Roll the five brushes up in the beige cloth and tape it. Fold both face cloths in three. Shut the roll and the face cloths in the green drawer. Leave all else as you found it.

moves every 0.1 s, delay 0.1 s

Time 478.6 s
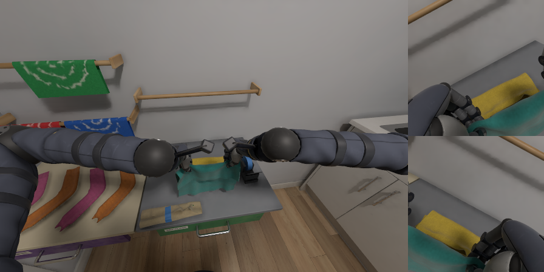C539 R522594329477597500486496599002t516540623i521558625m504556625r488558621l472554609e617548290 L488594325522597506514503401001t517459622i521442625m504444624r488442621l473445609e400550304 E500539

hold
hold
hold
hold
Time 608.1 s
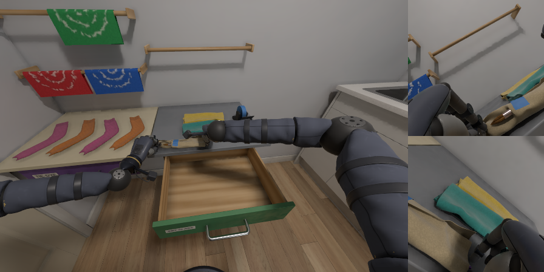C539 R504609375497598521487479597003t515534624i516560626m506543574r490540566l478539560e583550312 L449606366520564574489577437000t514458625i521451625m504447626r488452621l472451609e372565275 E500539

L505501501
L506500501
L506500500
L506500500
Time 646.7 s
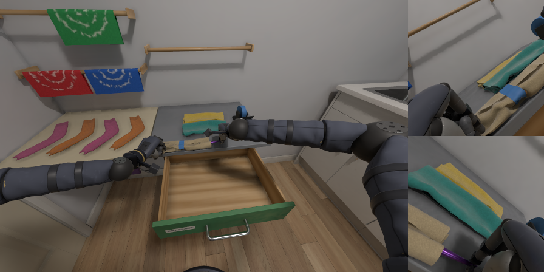C539 R522608376497598521488479597000t515540625i517551625m506545563r490543556l478542551e597549306 L455610363523581554482559421000t521456581i517452624m507457575r490460566l478461560e374559278 E500539

hold
hold
hold
hold
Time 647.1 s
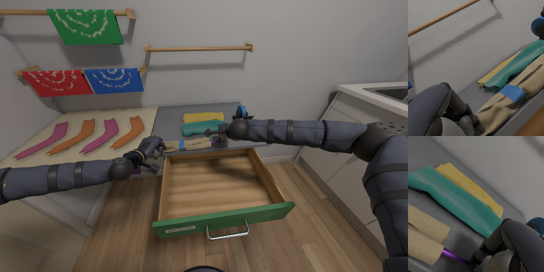C539 R522608376497598521488479597000t515540625i517551625m506545563r490543556l478542551e597549306 L455610363523581554482559421000t521456581i517452624m507457575r490460566l478461560e374559278 E500539

hold
hold
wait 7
L500501500
hold
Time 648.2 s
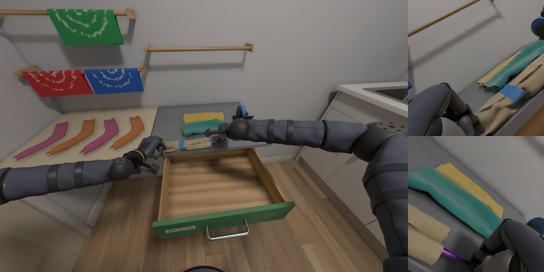C539 R522608376497598521488479597000t515540625i517551625m506545563r490543556l478542551e597549306 L455610364523581554482559421000t521456581i517452624m507457575r490460566l478461560e374559278 E500539

L500501500
L500501500
hold
hold
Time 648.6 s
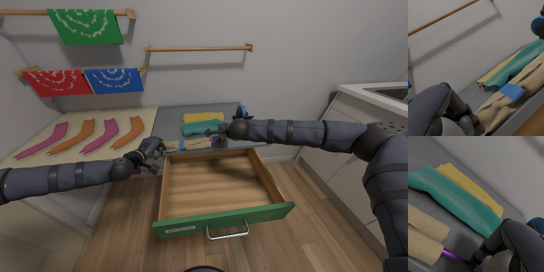C539 R522608376497598521488479597000t515540625i517551625m506545563r490543556l478542551e597549306 L455610364523581555482559421000t521456581i517452624m507457575r490460566l478461560e374560278 E500539

hold
L501501500
hold
L500501500
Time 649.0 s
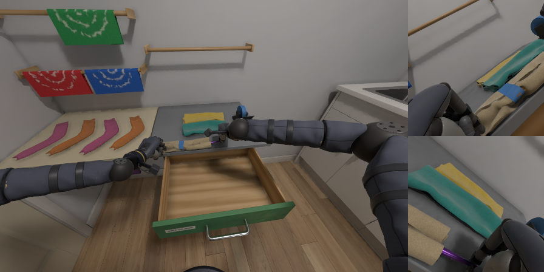C539 R522608376497598521488479597000t515540625i517551625m506545563r490543556l478542551e597549306 L455611364523581555482559421000t521456581i517452624m507457575r490460566l478461560e374560279 E500539

hold
hold
L500501500
hold
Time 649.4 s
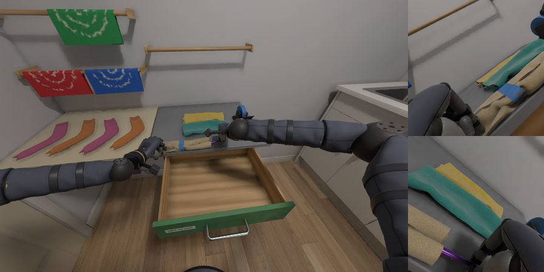C539 R522608376497598521488479597000t515540625i517551625m506545563r490543556l478542551e597549306 L455611364523581555482559421000t521456581i517452624m507457575r490460566l478461560e374560278 E500539

hold
hold
hold
hold
hold
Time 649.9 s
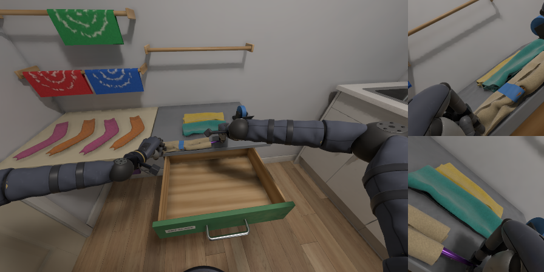C539 R522608376497598521488479597000t515540625i517551625m506545563r490543556l478542551e597549306 L455611364523581555482559421000t521456581i517452625m507457575r490460566l478461560e374560279 E500539

hold
hold
hold
hold
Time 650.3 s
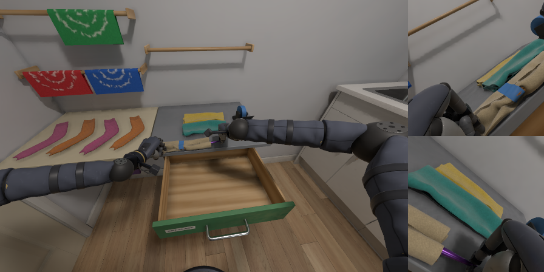C539 R522608376497598521488479597000t515540625i517551625m506545563r490543556l478542551e597549306 L455611364523581555482559421000t521456581i517452625m507457575r490460566l478461560e374560279 E500539

hold
hold
hold
hold
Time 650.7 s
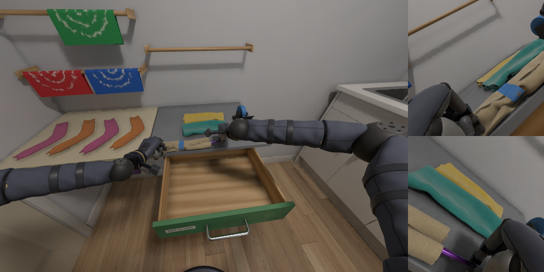C539 R522608376497598521488479597000t515540625i517551625m506545563r490543556l478542551e597549306 L455611364523581555482559421000t521456581i517452625m507457575r490460566l478461560e374560279 E500539

hold
hold
Li500499500
hold
hold
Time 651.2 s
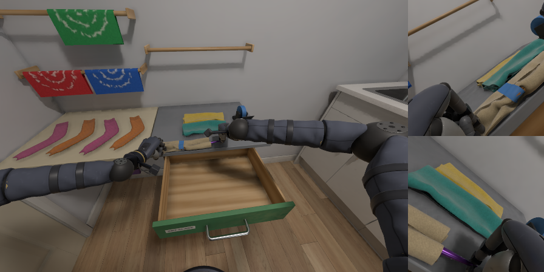C539 R522608376497598521488479597000t515540625i517551625m506545563r490543556l478542551e597549306 L455611364523581555482559421000t521456581i517452625m507457575r490460566l478461560e374560279 E500539

Li500502499
Li500503499
Li501505498
Li501506498
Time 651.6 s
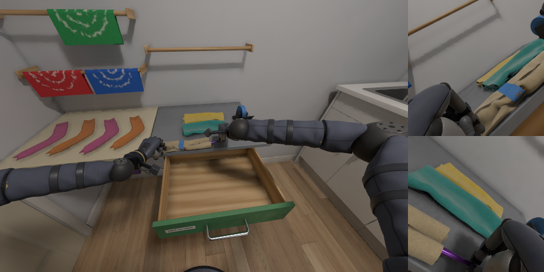C539 R522608376497598521488479597000t515540625i517551625m506545563r490543556l478542551e597549306 L455611364523581555482559421000t521456581i517452624m507457575r490460566l478461560e374560279 E500539

Li501506498
Li501506498
Li501504498
Li501502498
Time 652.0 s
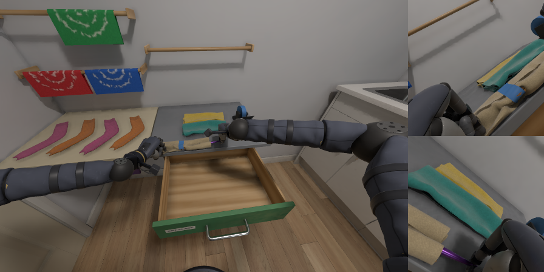C539 R522608376497598521488479597000t515540625i517551625m506545563r490543556l478542551e597549306 L455611364523580555482559421000t521456581i518456623m507457575r490460566l478461560e374560279 E500539

Li500501499
Li500504499
hold
Li501505498
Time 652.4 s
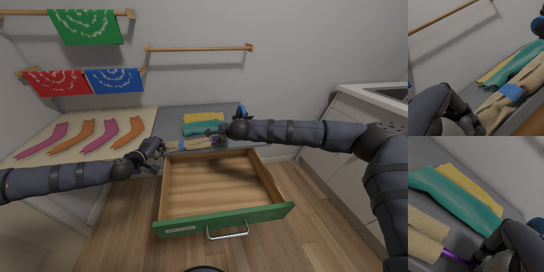C539 R522608376497598521488479597000t515540625i517551625m506545563r490543556l478542551e597549306 L455610364523580555482559421000t521456581i518457623m507457575r490460566l478461560e374560279 E500539

Li501503498
hold
Li500501499
Li499500500
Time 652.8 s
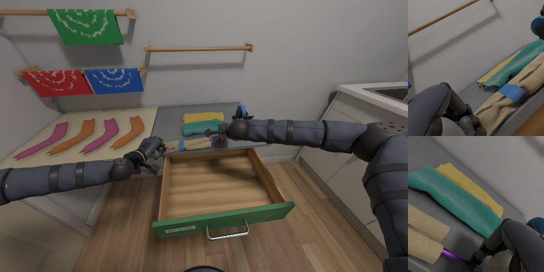C539 R522608376497598521488479597000t515540625i517551625m506545563r490543556l478542551e597549306 L455610364523581555482559421000t521456580i519458622m507457575r490460566l478461560e374560278 E500539

hold
Li500501499
Li500502499
hold
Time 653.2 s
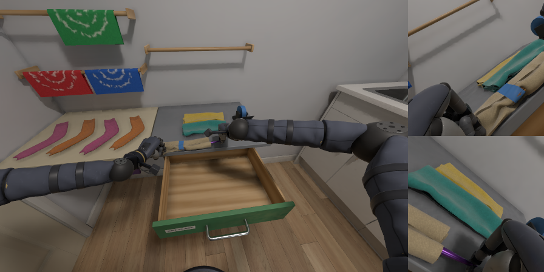C539 R522608376497598521488479597000t515540625i517551625m506545563r490543556l478542551e597549306 L455611364523581555482559421000t521456580i518457622m507457575r490460566l478461560e374560279 E500539

Li500503499
hold
Li501504498
hold
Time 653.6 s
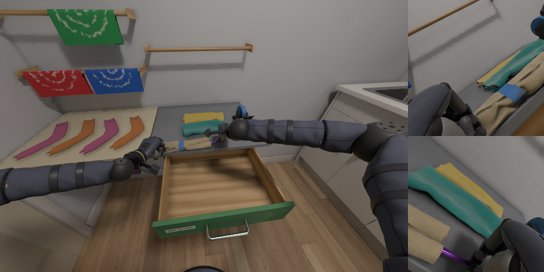C539 R522608376497598521488479597000t515540625i517551625m506545563r490543556l478542551e597549306 L455610364523581555482559421000t521456580i518458622m507457575r490460566l478461560e374560279 E500539

hold
hold
hold
Li500503499
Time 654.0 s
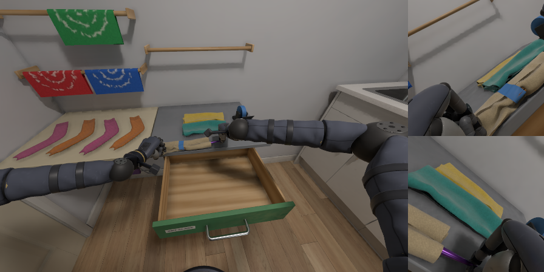C539 R522608376497598521488479597000t515540625i517551625m506545563r490543556l478542551e597549306 L455610364523580555482559421000t521456580i519459621m507457575r490460566l478461560e374560279 E500539

L500503499
Li500504498
hold
Li500503498
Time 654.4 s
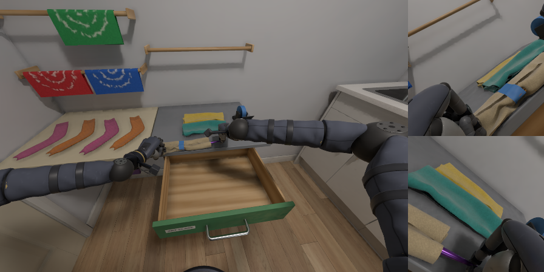C539 R522608376497598521488479597000t515540625i517551625m506545563r490543556l478542551e597549306 L455610364523580555482559421000t521456580i519460621m507457575r490460566l478461560e374560279 E500539

hold
hold
R501500501500499500500
R503500501
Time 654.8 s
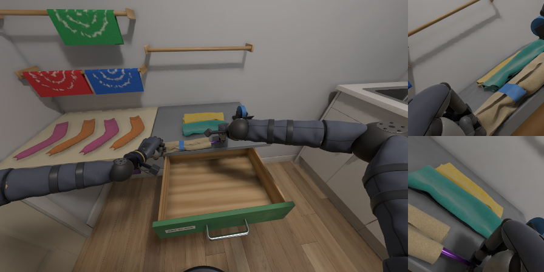C539 R522608376497598521488479597000t515540625i517551625m506545563r490543556l478542551e597549306 L455610364523580555482559421000t521456580i518459621m507457575r490460566l478461560e374560279 E500539

R505500501500499500500
R506500502500498500500 Li501504498
R506500502
R506500502500499500500
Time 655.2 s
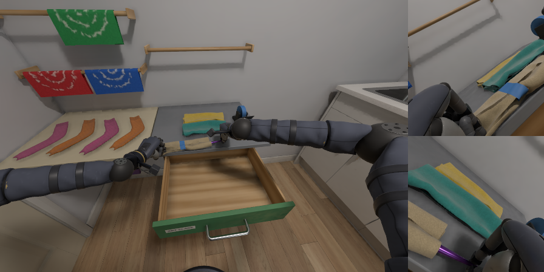C539 R524608377497598521486479597000t515540625i517551625m506545563r490543556l478542551e599549305 L455610364523580555482559421000t521456580i519459621m507457575r490460566l478461560e374560279 E500539

R505500502500498500500 Li500505498
R506500502
R506500502500499500500
R504500501
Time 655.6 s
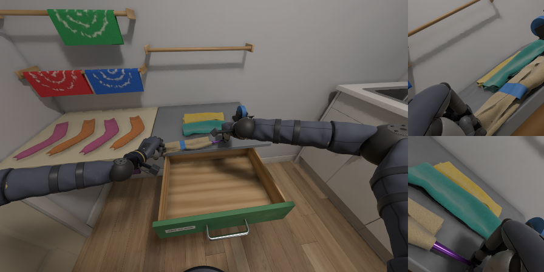C539 R527608378496598521484479596000t516540625i517551625m506545563r490543556l478542551e601550303 L455610364523580555482559421000t521456580i519460621m507457575r490460566l478461560e374560279 E500539

R502500501500499500500
Li500503498
hold
Li500502499
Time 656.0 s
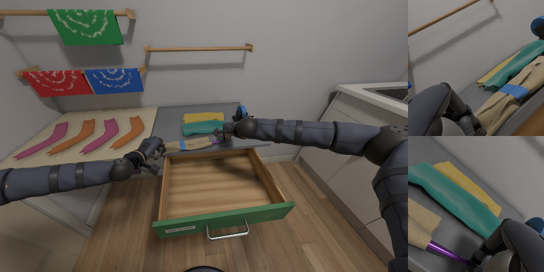C539 R527608378496598521483479596000t515540625i517551625m506545563r490543556l478542551e602550303 L455610364523580555482559421000t521456580i519460621m507457575r490460566l478461560e374560279 E500539

hold
Li500502499
hold
hold
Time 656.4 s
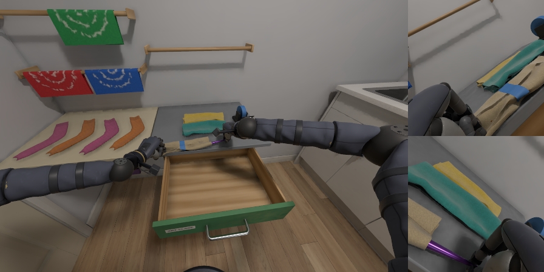C539 R527608378496598521483479596000t515540625i517551625m506545563r490543556l478542551e602550303 L455610364523580555482559421000t521456580i519460621m507457575r490460566l478461560e374560279 E500539

Li500502499
hold
Li500501499
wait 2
Li500502499
Li500503499
hold
Li500504499
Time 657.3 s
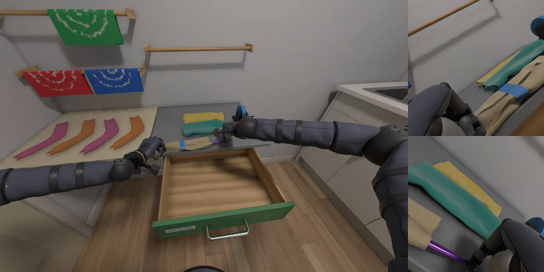C539 R527608378496598521483479596000t515540625i517551625m506545563r490543556l478542551e602550303 L455610364523580555482559421000t521456580i519459621m507457575r490460566l478461560e374560279 E500539

hold
hold
R500501500 Li501506497
Re499495500 Li501506497
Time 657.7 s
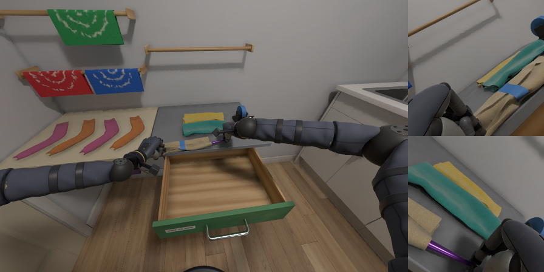C539 R527608378496598521483479596000t515540625i517551625m506545563r490543556l478542551e602550303 L455610363523580555482559421000t521457581i518459622m507457575r490460566l478461560e374560279 E500539

Li501505497
Li499502498
Li499502499
Li498500500
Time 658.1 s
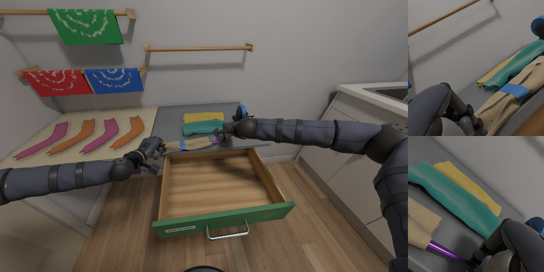C539 R527608378496598521483479596000t515540625i517551625m506545563r490543556l478542551e601548303 L455610364523580555482559421000t521456580i519460621m507457575r490460566l478461560e374560279 E500539

Li500501500
Li499501500
hold
Li499501499
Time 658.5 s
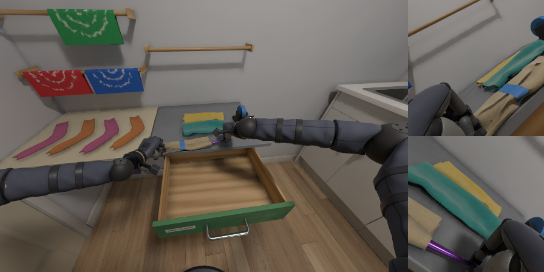C539 R527608378496598521483479596000t515540625i517551625m506545563r490543556l478542551e601548303 L455610363523580555482559421000t521457580i518459622m507457575r490460566l478461560e374560279 E500539

Li498498500
Li498498500
Li497497500
Li497496500
hold
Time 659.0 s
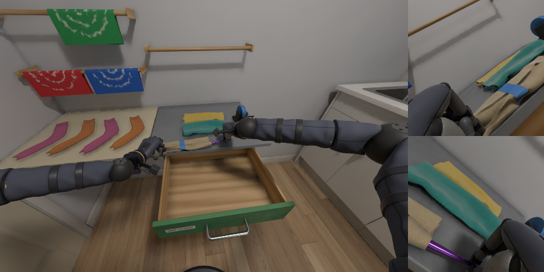C539 R527608378496598521483479596000t515540625i517551625m506545563r490543556l478542551e601548303 L455610363523580555482559421000t521457581i518456623m507457575r490460566l478461560e374560278 E500539

Li497496501
hold
Li497498500
Li497498500
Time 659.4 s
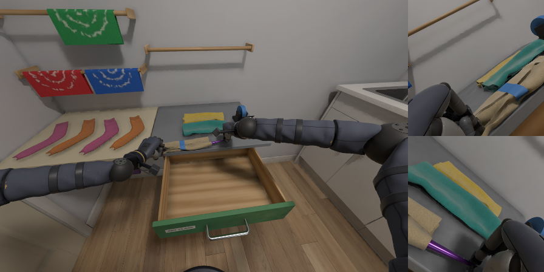C539 R527608378496598521483479596000t515540625i517551625m506545563r490543556l478542551e601548303 L455610363523581555482559421000t521457581i517454624m507457575r490460566l478461560e374560278 E500539

hold
Li497497500
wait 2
Li497496501
hold
Li496496501
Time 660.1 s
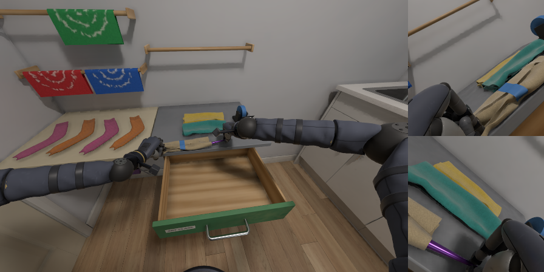C539 R527608378496598521483479596000t515540625i517551625m506545563r490543556l478542551e601548303 L455611363523581555482559421000t521456581i517453624m507457575r490460566l478461560e374560278 E500539

Li496496501
Li497497500
Li497500500
hold
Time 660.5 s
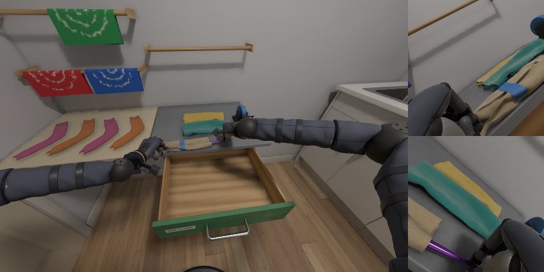C539 R527608378496598521483479596000t515540625i517551625m506545563r490543556l478542551e601548303 L455611363523581555482559421000t521456580i517449625m507457575r490460566l478461560e374560278 E500539

Li498503499
hold
Li498503498
Li499504498
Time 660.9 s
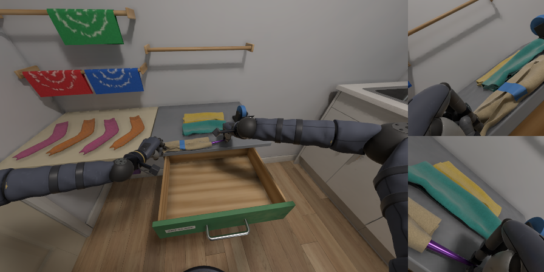C539 R527608378496598521483479596000t515540625i517551625m506545563r490543556l478542551e601548303 L455611363523581555482559421000t521456580i517449625m507457575r490460566l478461560e374560278 E500539

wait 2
Li499503499
R501500500 Li499505498
R503500501 Li500507497
R504500501 Li501509497
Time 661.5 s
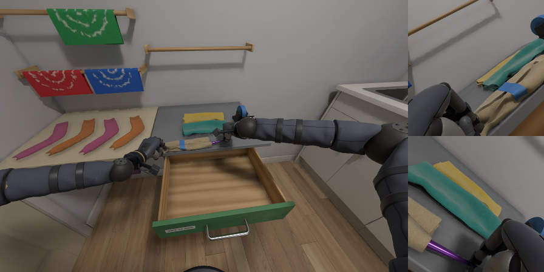C539 R528608378496598521483479596000t515540625i517551625m506545563r490543556l478542551e602548303 L455611364523581555482559421000t521456580i517451624m507457575r490460566l478461560e374560278 E500539

R505500501 Li501509497
R505500500 Li501509496
R504500500
Li501507497
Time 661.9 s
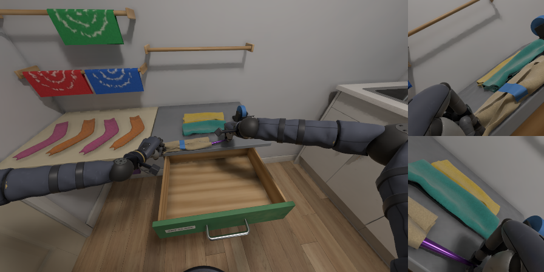C539 R530608378496598521483479596000t515540625i517551625m506545563r490543556l478542551e603548302 L455610364523580555482559421000t521456580i518458622m507457575r490460566l478461560e374560279 E500539

Li501506497
R500500501
hold
Li500503498
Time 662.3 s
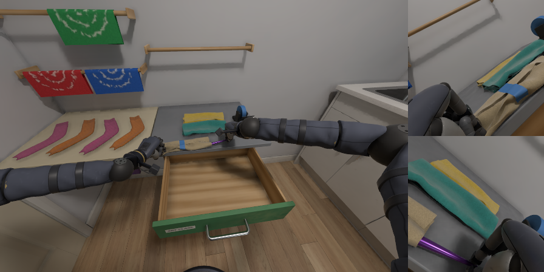C539 R530608378496598521483479596000t515540625i517551625m506545563r490543556l478542551e603548302 L455610364523580555482559421000t521456580i519460621m507457575r490460566l478461560e374560278 E500539

Li500503499
L500502500i500502499
L499498499
L498494498i500503498
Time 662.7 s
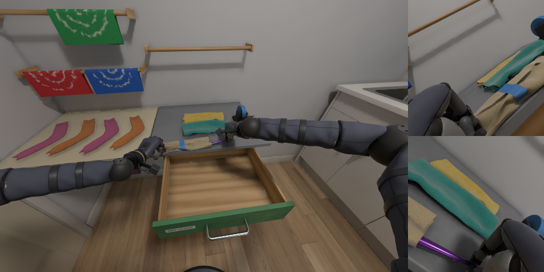C539 R530608378496598521483479596000t515540625i517551625m506545563r490543556l478542551e603548302 L455610364523581555482559421000t521456580i519460621m507457575r490460566l478461560e374559278 E500539

L498489497i500501500
L498486497i499495503
L498486497i499495503e497490496
L498487497i499497501
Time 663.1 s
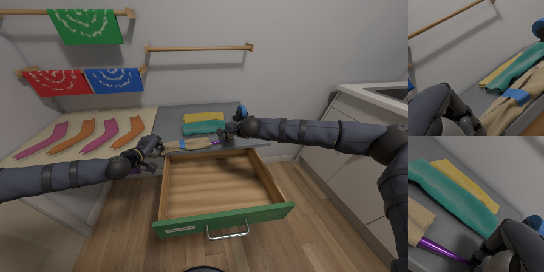C539 R530608378496598521483479596000t515540625i517551625m506545563r490543556l478542551e603548302 L454605362523581555482559421000t521457580i518457623m507457575r490460566l478461560e372557276 E500539

L498488497i499497501
L498491497i499496502
hold
L500499500
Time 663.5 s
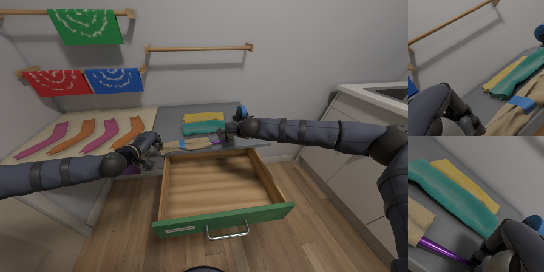C539 R530608378496598521483479596000t515540625i517551625m506545563r490543556l478542551e603548302 L453601361523581555482559421000t521456580i517453624m507457575r490460566l478461560e371555274 E500539

hold
hold
R500500498500501500500
R500500496500502500500
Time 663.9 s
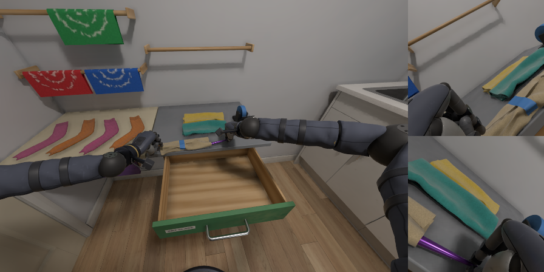C539 R530608378496598521483479596000t515540625i517551625m506545563r490543556l478542551e603548302 L453601361523581554482559421000t521456580i517454624m507457575r490460566l478461560e371555274 E500539

R501501496500503500500
R501501496500503500500
R501501495500504500500
R500500495500504500500
